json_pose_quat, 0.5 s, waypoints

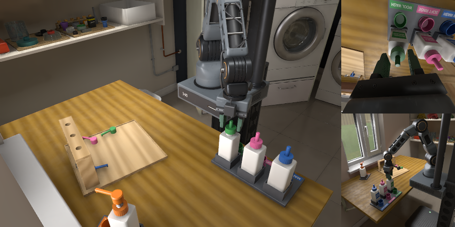R 310 318 181, 0 0 -100, -38 93 0, 44. Base. Camera 849 693 647, -51 -66 -55, -77 64 -5
{"arm": {"position": [0.310, 0.318, 0.181], "rotation": [0.000, 0.192, -0.981, -0.001], "gripper": 0.044}, "base": [0.000, 0.000, 0.000]}

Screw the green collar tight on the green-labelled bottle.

{"arm": {"position": [0.310, 0.318, 0.167], "rotation": [-0.002, 0.188, -0.982, -0.004], "gripper": 0.041}, "base": [0.001, 0.000, 0.000]}
